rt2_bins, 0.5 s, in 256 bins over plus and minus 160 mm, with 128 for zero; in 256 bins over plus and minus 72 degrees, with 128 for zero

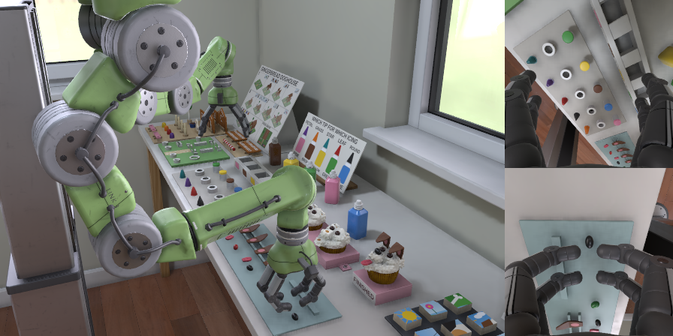R 317 -167 24, 0 0 -100, -100 -3 0, 17, tips 18 -16 130, 18 17 130, -18 16 130, -18 -16 130. L 415 539 167, 0 0 -100, 86 -50 0, 126, tips 18 74 147, 18 -74 147, -18 -74 147, -18 74 147. Base. Camera -33 -890 639, 33 87 -37, 93 -36 -2

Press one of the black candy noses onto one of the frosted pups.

0 127 129 109 128 128 131 238 128 131 128 128 124 128 128 124 128 128 132 128 128 128 128 128 128 128 0 128 128 128 128 128 128 128 128 128 128 128 128 128 128 128
